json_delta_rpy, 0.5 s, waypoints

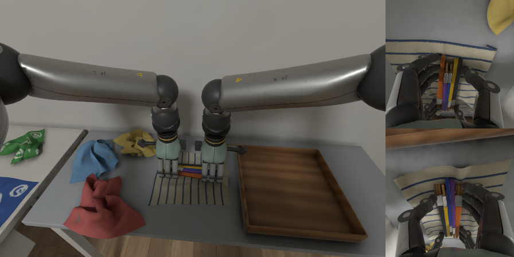R 536 -22 23, 1 -1 -100, -100 1 -1, 50, tips 0 -35 145, 23 32 147, 0 32 146, -23 33 147. L 541 117 20, 2 0 -100, 100 -1 2, 45, tips 0 33 146, 23 -30 147, 0 -30 147, -23 -30 147. Base. Camera 140 8 551, 75 7 -66, 9 -100 0

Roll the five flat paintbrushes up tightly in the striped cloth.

{"right": {"position": {"x": 4.0, "y": 0.4, "z": -2.0}, "rotation": {"roll": 0.5, "pitch": 0.0, "yaw": 0.0}, "grip": 0.38, "thumb": {"thumb_x": 0.0, "thumb_y": 1.3, "thumb_z": -0.1}, "index": {"index_x": 0.0, "index_y": 1.3, "index_z": 0.0}, "middle": {"middle_x": 0.0, "middle_y": 0.8, "middle_z": 0.0}, "ring": {"ring_x": 0.0, "ring_y": 0.8, "ring_z": -0.1}}, "left": {"position": {"x": 2.0, "y": 0.2, "z": 0.0}, "grip": 0.35, "thumb": {"thumb_x": 0.0, "thumb_y": -1.7, "thumb_z": -1.0}, "index": {"index_x": 0.0, "index_y": -0.3, "index_z": 0.1}, "middle": {"middle_x": 0.0, "middle_y": -0.4, "middle_z": 0.1}, "ring": {"ring_x": 0.0, "ring_y": -0.3, "ring_z": 0.7}}, "base": {"forward": 0.5, "left": -0.3, "turn_left": 0.0}}
